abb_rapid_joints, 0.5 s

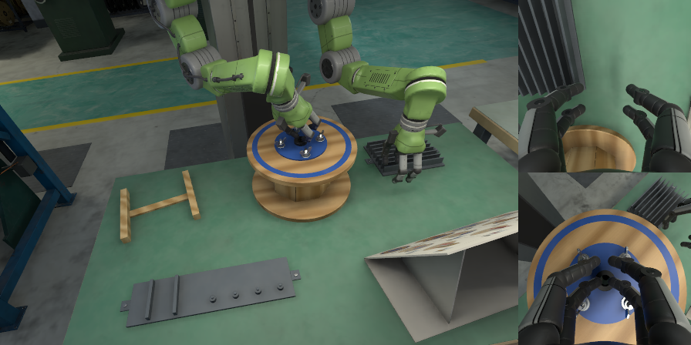R joints -13 -50 70 91 147 155 113, 272 -23 197, -25 45 -86, 88 47 -1, 10, tips 19 -13 146, 18 13 146, -18 13 147, -18 -13 147. L joints 0 -10 21 96 128 137 -74, 420 198 69, -1 0 -100, 92 -38 -1, 60, tips 18 38 146, 18 -38 146, -18 -38 147, -18 38 147. Torso joints 805. Base. Camera 824 -364 660, -68 25 -68, 42 90 -9
T_ROB_R: MoveAbsJ [-13.4,-50.1,70.2,90.6,147.1,155.3,112.6], vmax, fine, tool0;
T_ROB_R: g_MoveTo 10.2;
T_ROB_R: Set_thumb [18.7,-13.2,146.4];
T_ROB_R: Set_index [18.4,13.0,146.3];
T_ROB_R: Set_middle [-18.4,12.8,146.6];
T_ROB_R: Set_ring [-18.4,-12.6,146.8];
T_ROB_L: MoveAbsJ [0.1,-9.6,20.8,95.5,128.4,137.0,-74.3], vmax, fine, tool0;
T_ROB_L: g_MoveTo 60.4;
T_ROB_L: Set_thumb [18.4,38.2,146.3];
T_ROB_L: Set_index [18.4,-38.2,146.4];
T_ROB_L: Set_middle [-18.4,-37.7,146.5];
T_ROB_L: Set_ring [-18.4,37.6,146.5];
Set_torso [804.9];
Set_base [0.0,0.0,0.0];

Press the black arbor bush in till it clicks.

T_ROB_R: MoveAbsJ [-13.2,-50.5,71.1,90.4,146.7,156.3,111.9], vmax, fine, tool0;
T_ROB_R: g_MoveTo 10.6;
T_ROB_R: Set_thumb [18.7,-13.7,146.5];
T_ROB_R: Set_index [18.4,13.3,146.4];
T_ROB_R: Set_middle [-18.4,13.5,146.7];
T_ROB_R: Set_ring [-18.4,-13.3,146.8];
T_ROB_L: MoveAbsJ [0.1,-9.6,20.8,95.5,128.4,137.1,-74.3], vmax, fine, tool0;
T_ROB_L: g_MoveTo 60.7;
T_ROB_L: Set_thumb [18.8,38.4,146.9];
T_ROB_L: Set_index [18.4,-38.2,146.3];
Set_base [0.1,0.0,0.0];
